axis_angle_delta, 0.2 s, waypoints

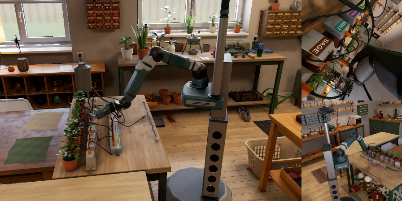R 688 405 169, 97 -4 -23, 4 100 0, 0, tips 15 37 106, 19 51 108, 6 45 63. Base. Camera -10 1789 909, 20 -90 -39, -98 -22 1

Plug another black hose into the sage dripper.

position: 0.0 0.0 -2.1; rotation: -0.49 -0.87 -0.07 0.5; thumb: 0.3 0.8 -0.3; index: 0.2 -0.8 -0.5; middle: 0.0 0.0 -0.1
base: 0.0 0.0 0.0
